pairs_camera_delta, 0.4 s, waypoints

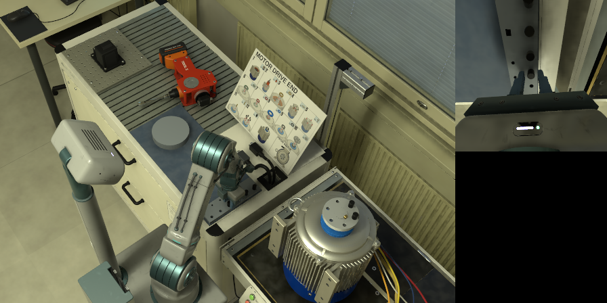R 6 184 2037, -1 59 81, 66 61 -44, 27. Base. Camera 1798, 2 -59 -81

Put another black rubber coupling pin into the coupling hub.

position x=+0 y=+2 z=+1 rotation rx=+0.2 ry=-0.3 rz=+0.3 grip=-27 | base forward=+0 left=+0 turn_left=+0.0
